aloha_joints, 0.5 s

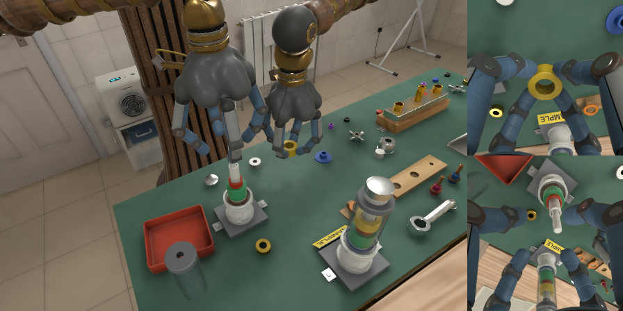R joints 21 86 -84 87 84 -95 -26, 733 -4 263, 1 1 -100, -2 100 1, 65, tips 0 -42 178, 43 0 179, 0 43 179, -43 0 179. L joints 44 79 -97 105 77 -86 14, 658 169 131, 0 0 -100, -67 75 0, 34, tips 0 26 178, 27 0 178, 0 -27 178, -27 0 178. Torso joints 408. Base. Camera 1146 -83 601, -73 16 -67, 30 95 -10
[0.765, 1.372, -1.694, 1.834, 1.341, -1.502, 0.246, 0.17, 0.000, 0.026, 0.178, 0.027, 0.000, 0.178, 0.000, -0.027, 0.178, -0.027, 0.000, 0.178, 0.367, 1.493, -1.473, 1.510, 1.474, -1.650, -0.458, 0.33, 0.000, -0.042, 0.178, 0.043, 0.000, 0.179, 0.000, 0.043, 0.179, -0.043, 0.000, 0.179, 0.408, 0.000, 0.000, 0.000]

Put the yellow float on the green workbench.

[0.789, 1.269, -1.799, 1.770, 1.220, -1.415, 0.303, 0.10, 0.000, 0.017, 0.173, 0.011, 0.000, 0.170, 0.000, -0.013, 0.170, -0.013, 0.000, 0.171, 0.354, 1.427, -1.542, 1.516, 1.423, -1.582, -0.480, 0.33, 0.000, -0.042, 0.178, 0.042, 0.000, 0.179, 0.000, 0.042, 0.179, -0.043, 0.000, 0.179, 0.404, 0.000, 0.000, 0.000]
